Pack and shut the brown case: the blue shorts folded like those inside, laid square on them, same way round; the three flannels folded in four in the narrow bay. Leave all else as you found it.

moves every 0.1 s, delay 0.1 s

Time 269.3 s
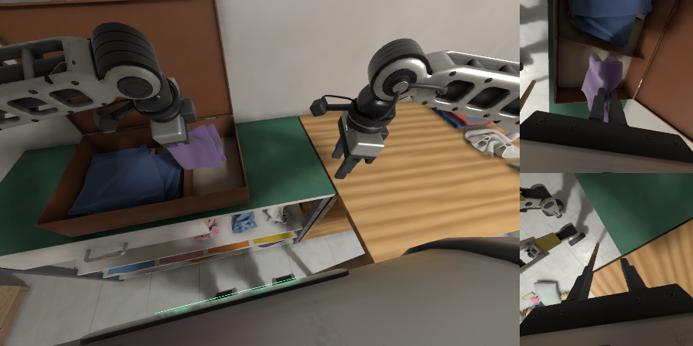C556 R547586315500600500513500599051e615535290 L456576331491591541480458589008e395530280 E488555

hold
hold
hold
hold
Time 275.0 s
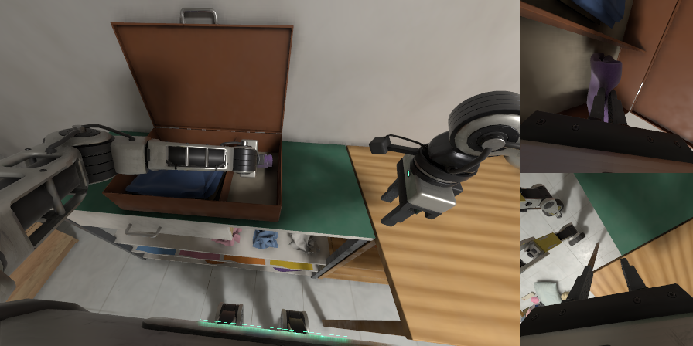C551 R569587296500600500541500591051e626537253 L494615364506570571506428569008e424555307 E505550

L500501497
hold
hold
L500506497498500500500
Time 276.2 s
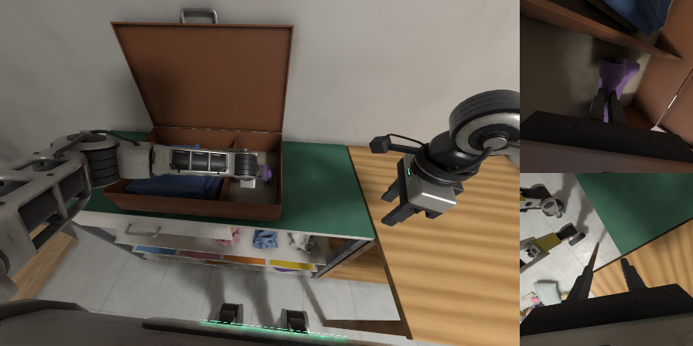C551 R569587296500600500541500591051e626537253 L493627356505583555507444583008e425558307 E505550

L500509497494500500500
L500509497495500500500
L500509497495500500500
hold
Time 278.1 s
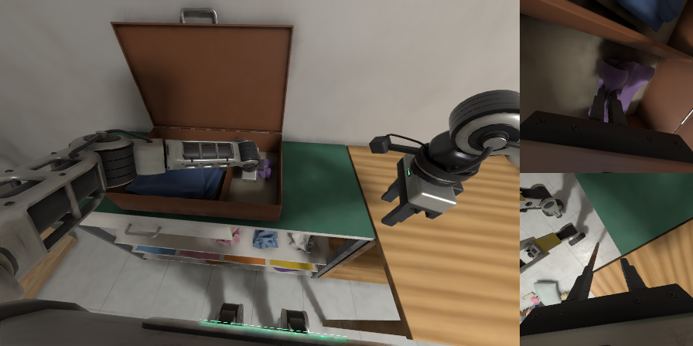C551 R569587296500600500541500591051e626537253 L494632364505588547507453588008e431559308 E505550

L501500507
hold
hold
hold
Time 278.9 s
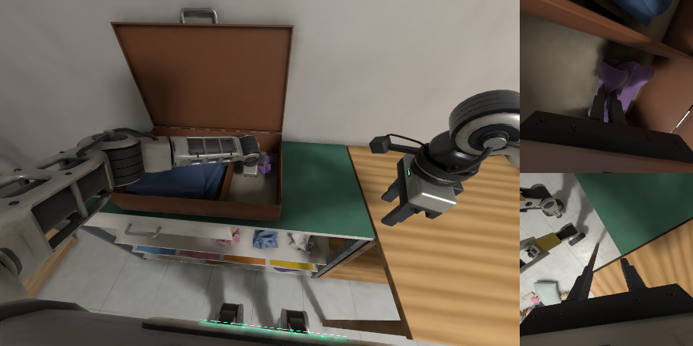C551 R569587296500600500541500591051e626537253 L494632369504588547507453588008e434559308 E505550

L501500503
L500500496e499497501
L498501493
L499501492
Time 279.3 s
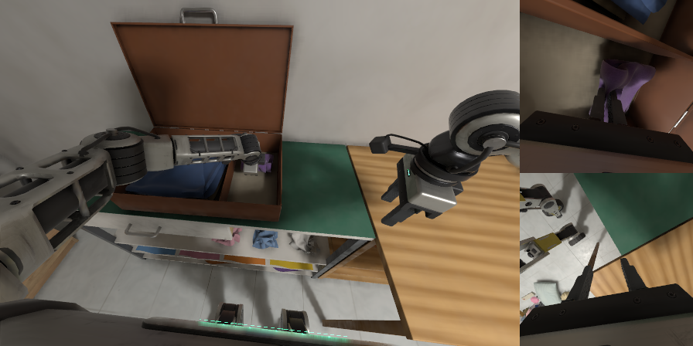C551 R569587296500600500541500591051e626537253 L495632370505588547507453588008e435558309 E505550

hold
hold
hold
L500500500
L500500499499500501510
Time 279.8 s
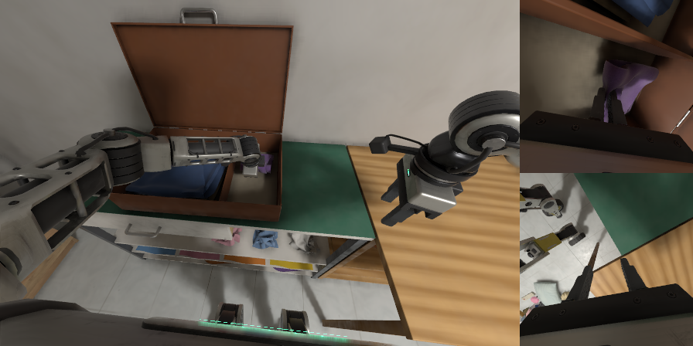C551 R569587296500600500541500591051e626537253 L494632368504588547507453588008e434558308 E505550

L499499498
L499498495498500500520
L499497492497500500500
L499497489497500500500
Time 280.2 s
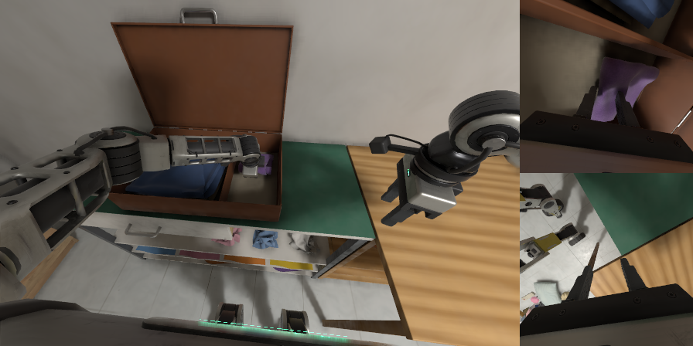C551 R569587296500600500541500591051e626537253 L494632367504589545508454589034e433558308 E505550

L499496487496500500500
L499496487495500501500
L499496488495500501500
L499493488496500500500
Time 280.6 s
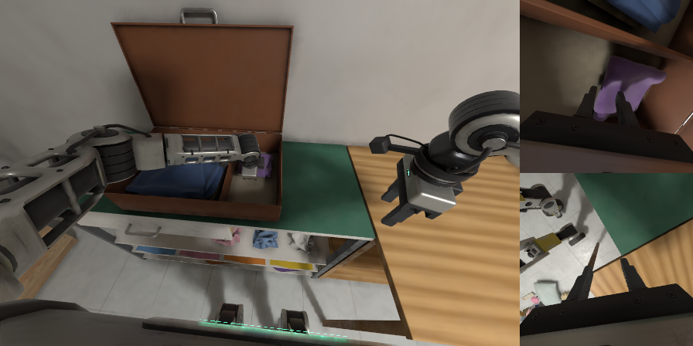C551 R569587296500600500541500591051e626537253 L494630362503592540508460591034e431557309 E505550

L499487488496500500500
L499483489495500501500
L499482489495500501500
L499482489496500500503
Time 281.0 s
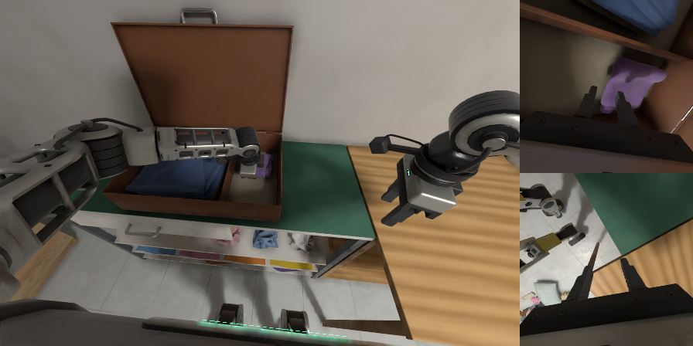C551 R569587296500600500541500591051e626537253 L493624356503594533508467594034e428554309 E505550

L499481490497500500500
L499480491497500500500e496487503
L500480492497500500500
L500480491497500501500
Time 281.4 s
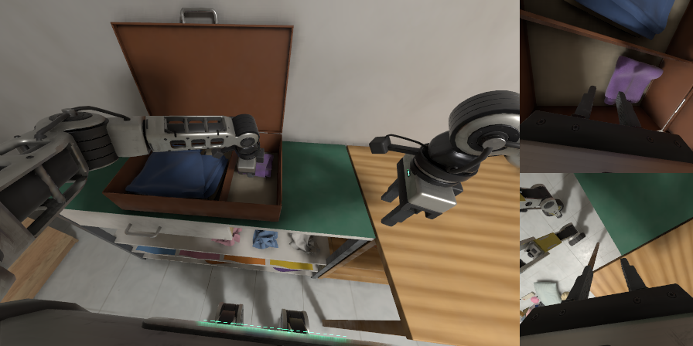C551 R569587296500600500541500591051e626537253 L493616352503596529508471595037e426549310 E505550

L499480491497500501500
L499481491497500500500
L499480492497500500500
L499480491497500500503
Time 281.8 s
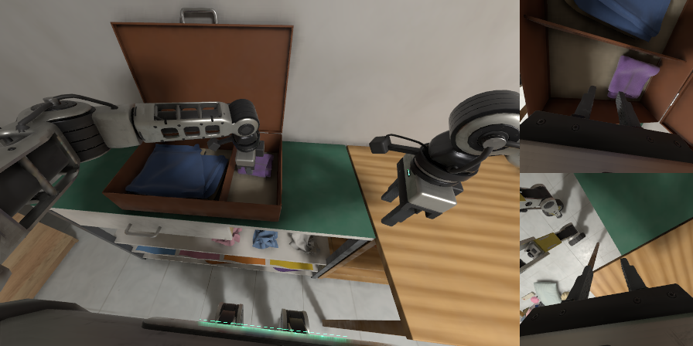C551 R569587296500600500541500591051e626537253 L492607348502597525509475596037e424545310 E505550

L500480491497500500500
L496483491
L489488489498500501500
L485491488
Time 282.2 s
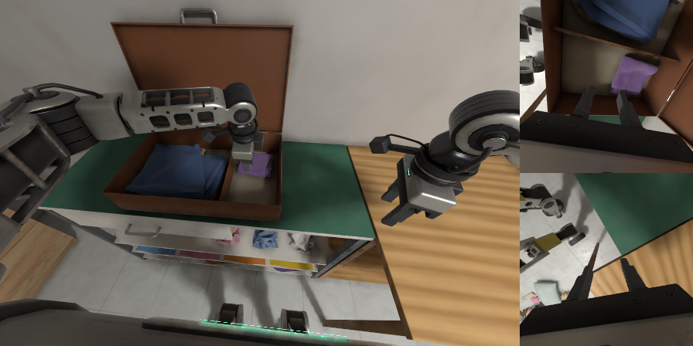C551 R569587296500600500541500591051e626537253 L491599344502598521509479597040e422541310 E505550

L484492488498500500500
L484492488498500500503
L484492487
L484492487499500500503
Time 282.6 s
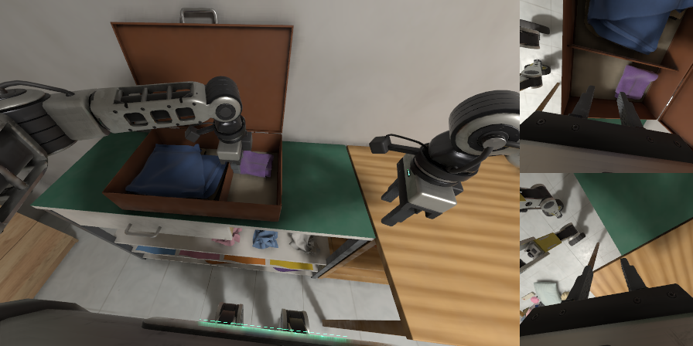C551 R569587296500600500541500591051e626537253 L485595339502598519509481598042e414539308 E505550

L484492488499500500500
L484492488
L484492488498500500500
L484492488e485492491
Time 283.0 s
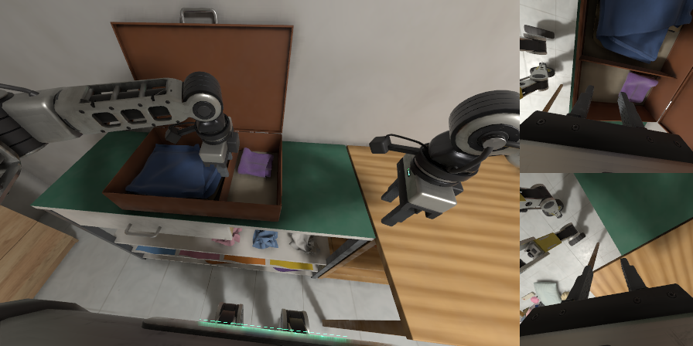C551 R569587296500600500541500591051e626537253 L476591332502598518509482598045e407538304 E505550

L484492488
L484491487499500501504
L484491487498500501500
L484492488498500500505
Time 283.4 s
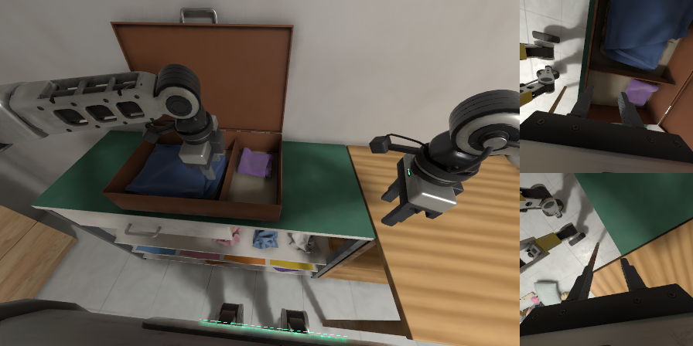C551 R569587296500600500541500591051e626537253 L469587327501599516509484598049e400535299 E505550

L484492488
L488494491499500500500
L494497496
hold
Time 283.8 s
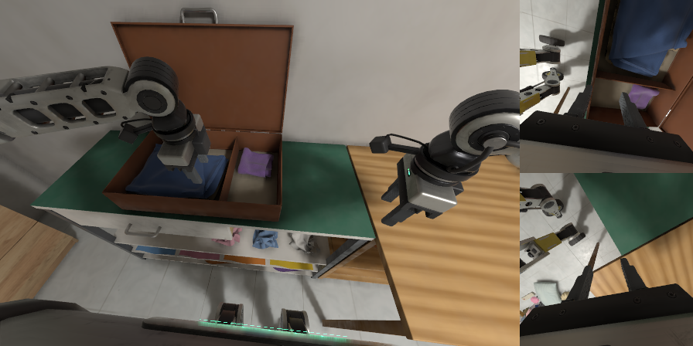C551 R569587296500600500541500591051e626537253 L463584322502599514509486599050e394533294 E505550

hold
hold
B499500497
B495500488
B489500475
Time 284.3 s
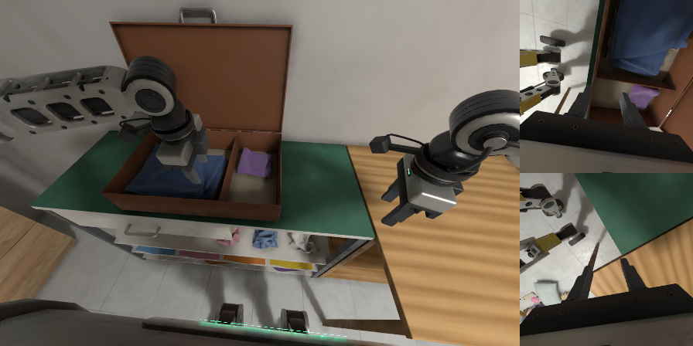C551 R569587296500600500541500591051e626537253 L463584322502599514509486599050e393533294 E505550

L501500499 B483501462
R501500498 B479501451
L501500499 B475501441
B472501434
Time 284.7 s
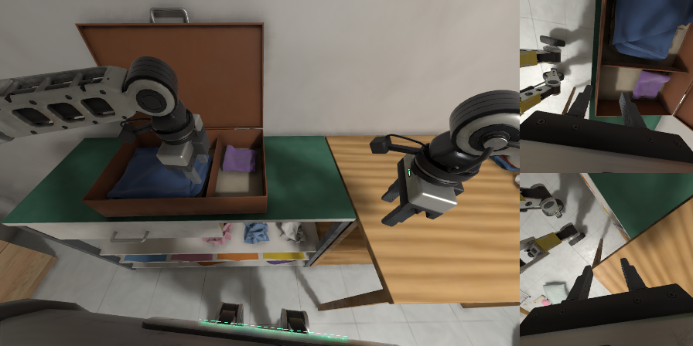C551 R569587296500600500541500591051e625537257 L463584322502599514509486599050e392533293 E505550

L501499500 B470502429
B469502427
B469502428
B470502430
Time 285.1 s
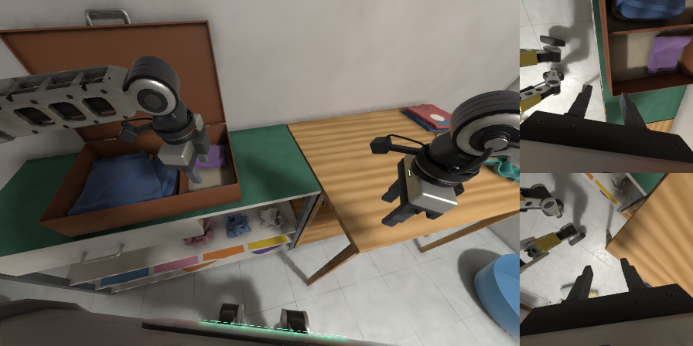C551 R569587296500600500541500591051e625537258 L464584322501599514509486599050e392533293 E505550

B472502435
B475502442
B480501452
L499501500 B485501463
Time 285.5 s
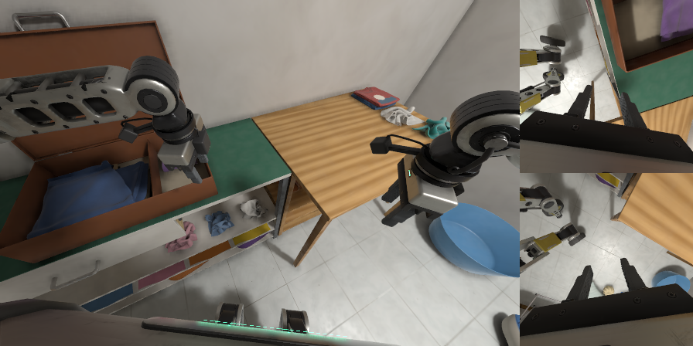C550 R569587296500600500541500591051e626537253 L464584323501599514509486599050e394533295 E505550

R500500501 B490500475
B495500488
R499500501 L499500500 B499500495
B500500492
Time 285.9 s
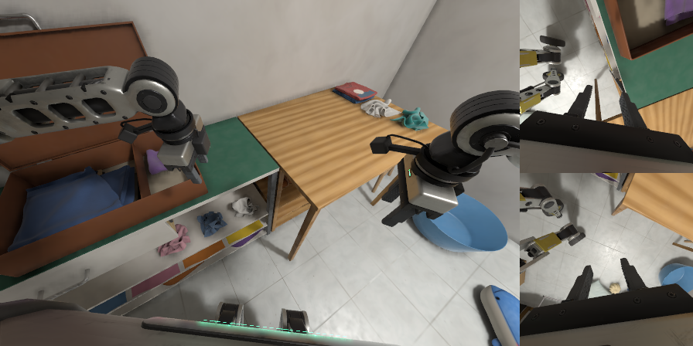C550 R569587296500600500541500591051e626537253 L463584322501599514509486599050e393533294 E505550

R500500501 B500500483
B500500474
L501500500 B500500466
B500500458
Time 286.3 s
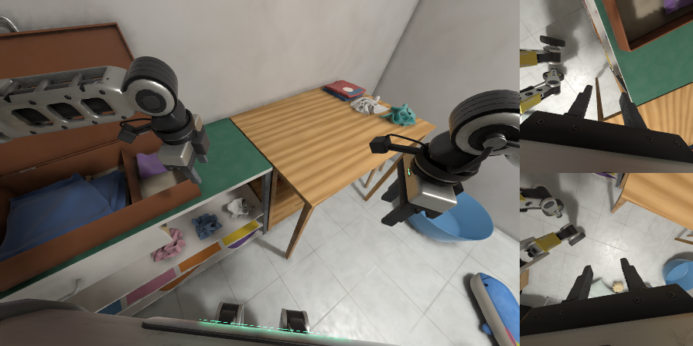C551 R569587296500600500541500591051e626537255 L463584322501599514509486599050e392533293 E505550

R501500499 B500500451
B500500445
L501500500 B500500440
B500500435
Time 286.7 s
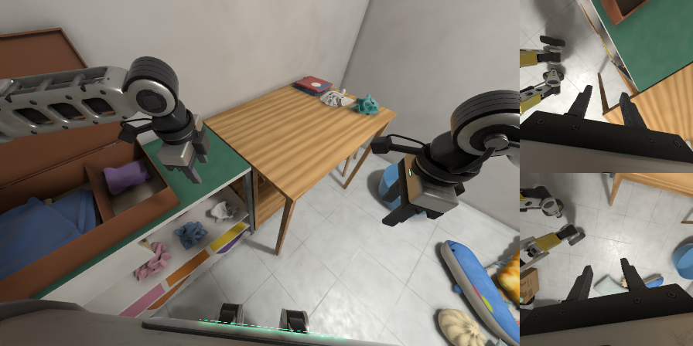C551 R569587296500600500541500591051e625537256 L463584322501599514509486599050e392533292 E505550

B500500430
B500500426
B500500423
B500500421
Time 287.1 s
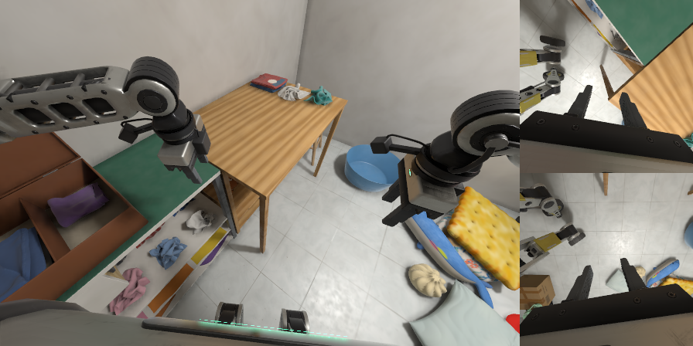C551 R569587296500600500541500591051e626537253 L464584322501599514509486599050e394533294 E505550

B500500420
B500500420
B500500420
B500500422
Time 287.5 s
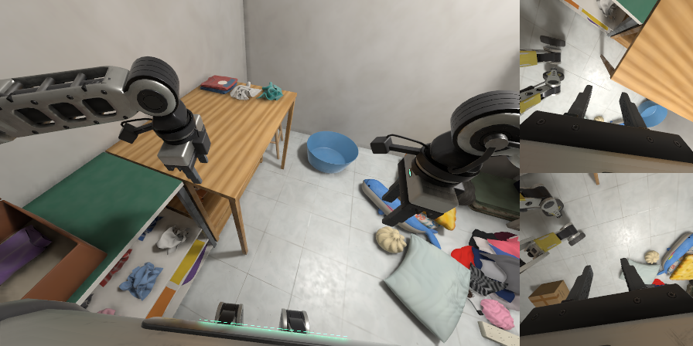C551 R569587296500600500541500591051e625537257 L464584322501599514509486599050e392533291 E505550

B500500424
B500500427
B500500431
B500500436
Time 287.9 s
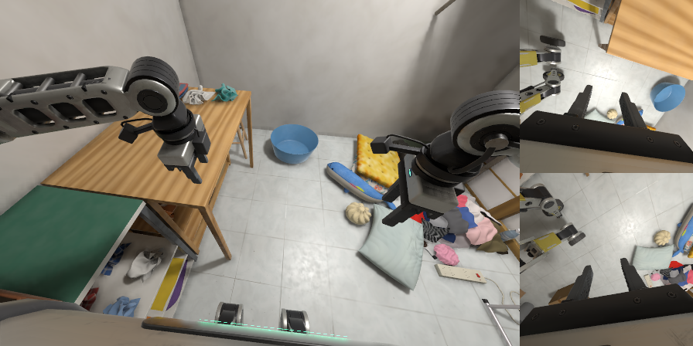C551 R569587296500600500541500591051e626537253 L464584322501599514509486599050e394533294 E505550

B500500441
B500500447
B500499454
B500499461
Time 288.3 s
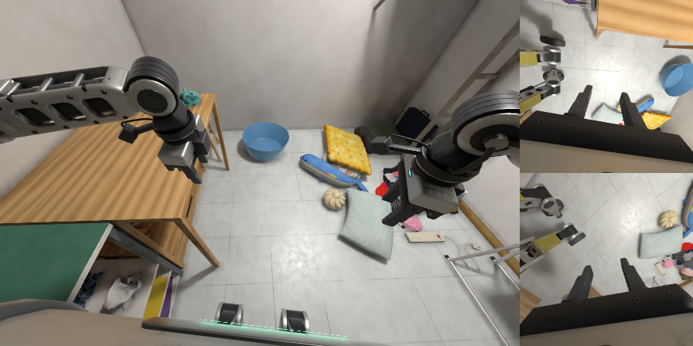C551 R569587296500600500541500591051e626537255 L464584322501599514509486599050e392533293 E505550

B500500468
L499500500 B500501476
R499500501 B500500484
R499500501 L499500500 B500500493
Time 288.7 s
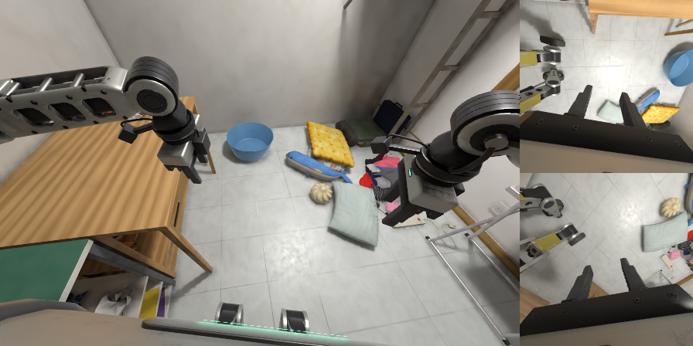C551 R569587296500600500541500591051e626537253 L463584322501599514509486599050e393533294 E505550

B502500499
B507500500
B513500500
B520500500
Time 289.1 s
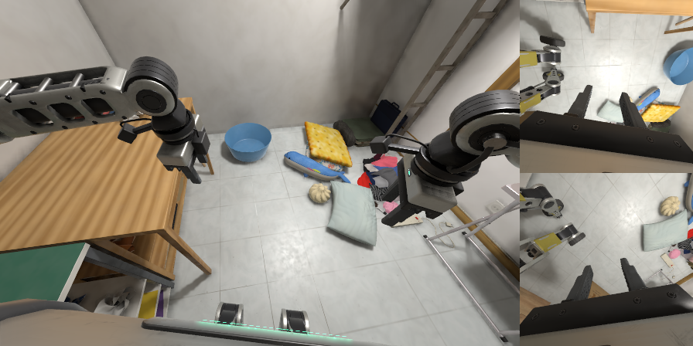C550 R569587297500600500541500591051e626537253 L463584323502599514509486599050e394533294 E505550

B526500500
B531500500
L500500500 B537500500
L500500500 B542500500
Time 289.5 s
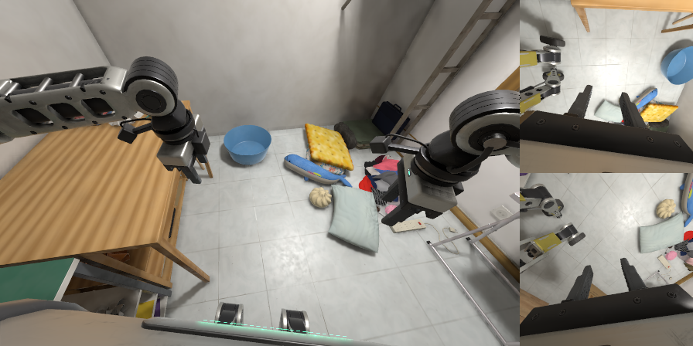C550 R569587297500600500541500591051e626537251 L463584322501599514509486599050e393533292 E505550

B547500500
B551500500
B556500500
B559500500
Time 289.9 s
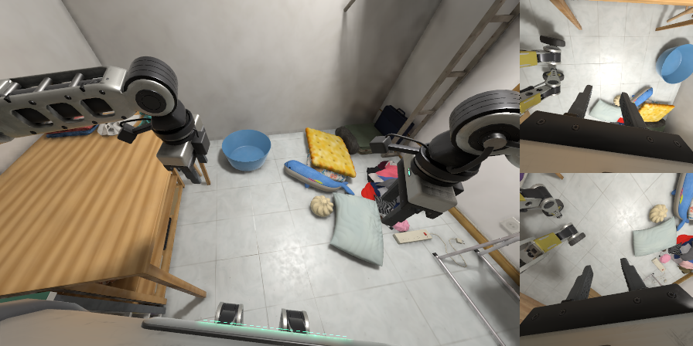C551 R569587297500600500541500591051e626537250 L463584322501599514509486599050e393533291 E505550

B563500500
B565500500
B567500500
B569500500
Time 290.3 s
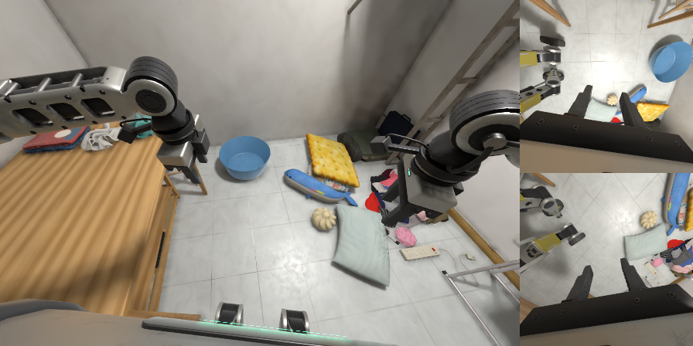C551 R569587296500600500541500591051e626537249 L463584322501599514509486599050e393533290 E505550

B571500500
B571500500
B571500500
B571500500
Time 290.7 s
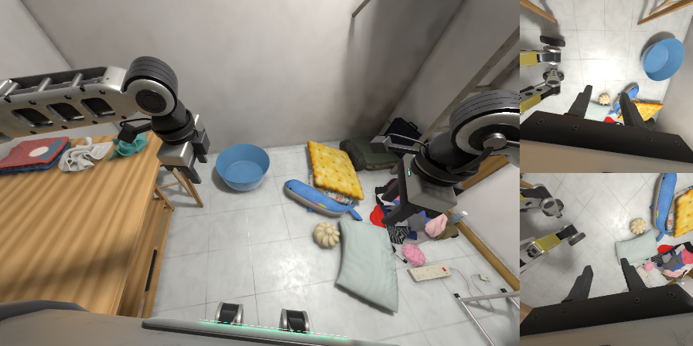C551 R569587296500600500541500591051e626537249 L463584322501599514509486599050e393533290 E505550

B570500500
B568500500
B566500500
B564500500
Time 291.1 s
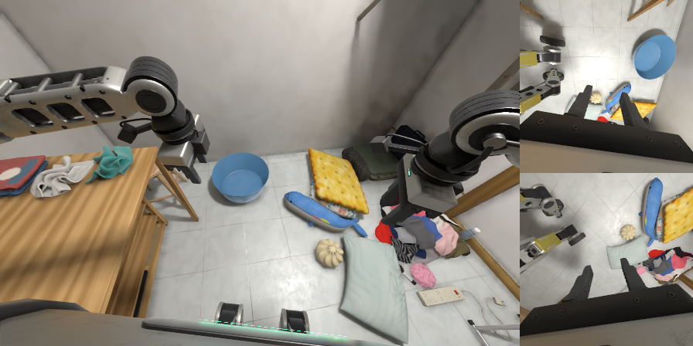C551 R569587296500600500541500591051e626537249 L463584322501599514509486599050e393533290 E505550

B561500500
B557500500
B552500500
B548500500
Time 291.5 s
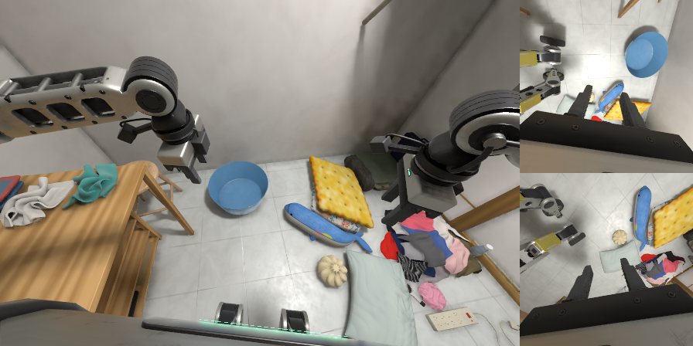C551 R569587296500600500541500591051e626537253 L463584322501599514509486599050e393533294 E505550

B544500500
B539500500
B533500500
B527500500
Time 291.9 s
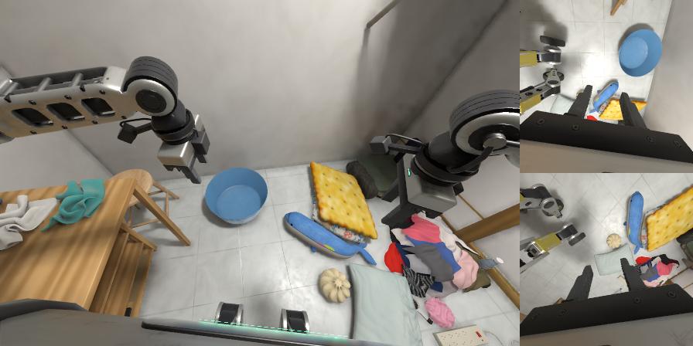C551 R569587296500600500541500591051e626537251 L463584322501599514509486599050e393533292 E505550

B521500500
B515500500
B509500501
hold
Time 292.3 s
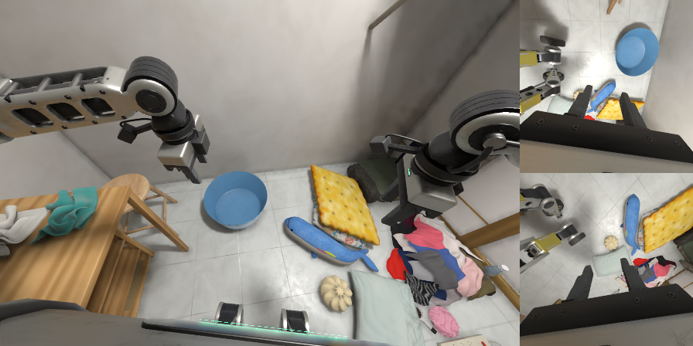C551 R569587296500600500541500591051e626537253 L463584322501599514509486599050e393533294 E505550

B502500503
B503500509
B505500515
B507500521
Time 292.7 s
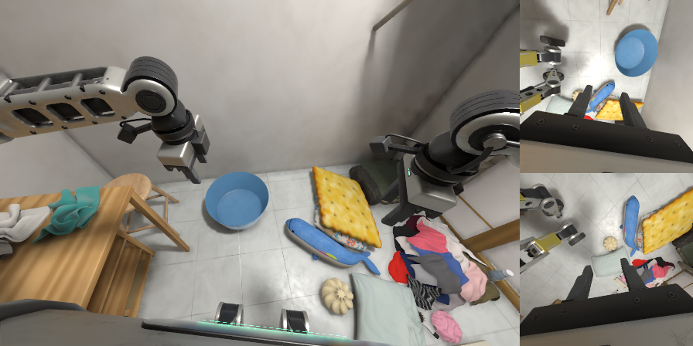C551 R569587296500600500541500591051e626537252 L463584322501599514509486599050e394533295 E505550

R499500500 B510500527
L499500500 B512500533
B513501538
B515501543
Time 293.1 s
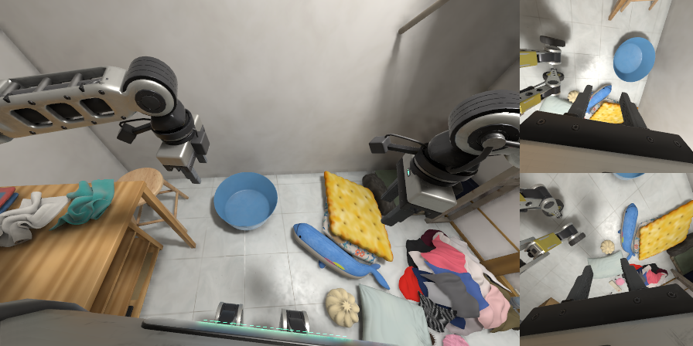C551 R568587296500600500541500591051e626537251 L463584322501599514509486599050e394533295 E505550

B517501548
R500500501 B518501553
B519501557
B521501561
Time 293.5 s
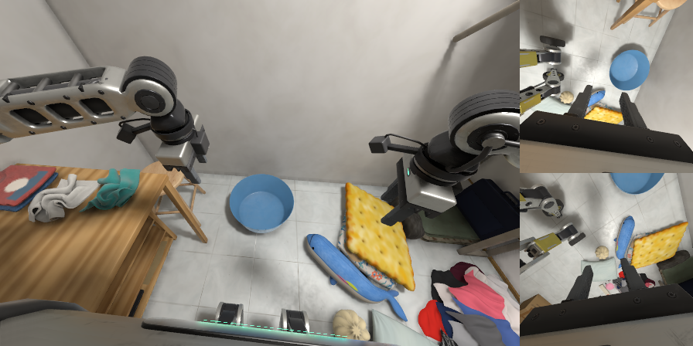C551 R568587297500600500541500591051e626537249 L463584322501599514509486599050e395533295 E505550

B523501566
B524501569
B525502572
B525502575
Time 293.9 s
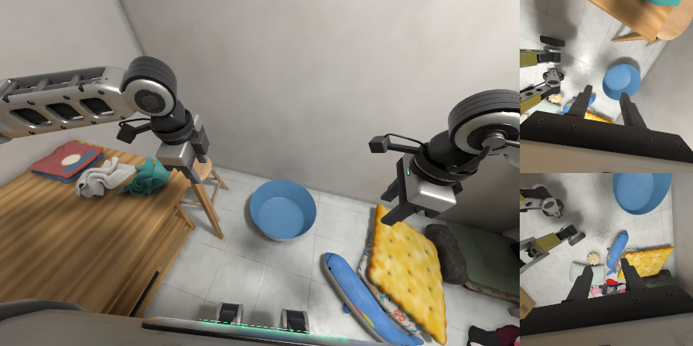C551 R568587297500600500541500591051e626537248 L463584322501599514509486599050e395533295 E505550

L499500500 B526502578
B527502580
B528502581
B528502582
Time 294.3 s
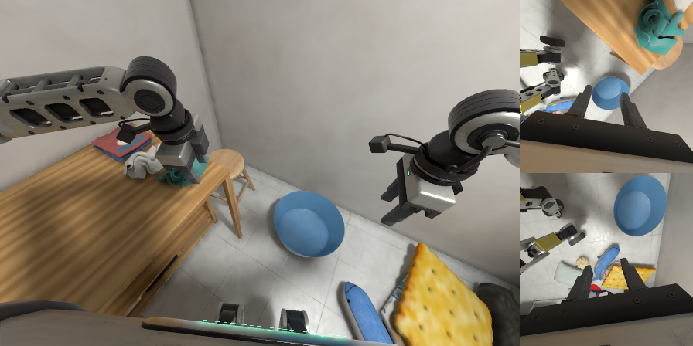C551 R568587297500600500541500591051e627537248 L463584322501599514509486599050e395533296 E505550

R499500500 B528502583
B529502583
B529502583
B528502583
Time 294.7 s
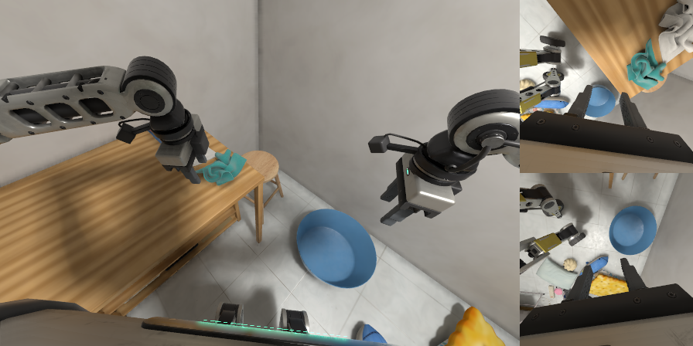C551 R568587297500600500541500591051e626537248 L463584322502599514509486599050e395533295 E505550

R500500500 B528502582
B527502580
B527502578
B526502576
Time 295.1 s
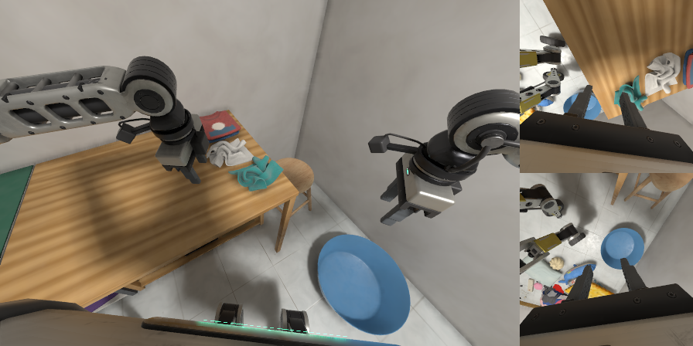C551 R568587297500600500541500591051e626537248 L463584322502599514509486599050e395533295 E505550

B525502574
B524502570
B523501567
B522501563
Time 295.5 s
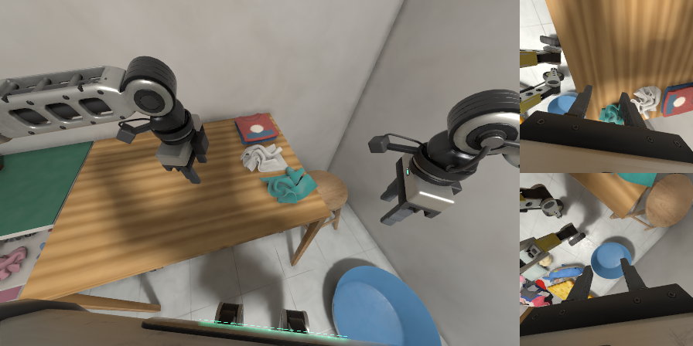C551 R568587297500600500541500591051e626537249 L463584322502599514509486599050e395533295 E505550

B520501559
B519501555
B517501551
B516501546
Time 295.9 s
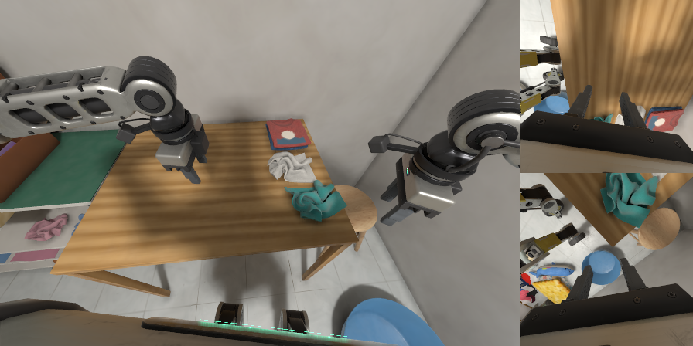C551 R568587297500600500541500591051e626537250 L463584322502599514509486599050e394533295 E505550

R501500499 B514501540
L501500500 B512500534
B510500529
B508500524
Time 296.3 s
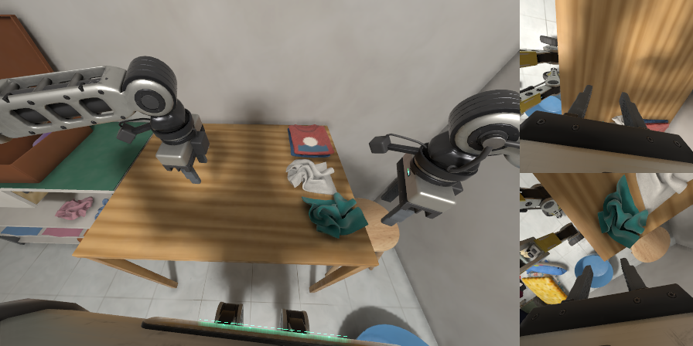C551 R569587297500600500541500591051e626537253 L463584322502599514509486599050e393533294 E505550

B506500518
B504500512
L501500500 B502500506
hold
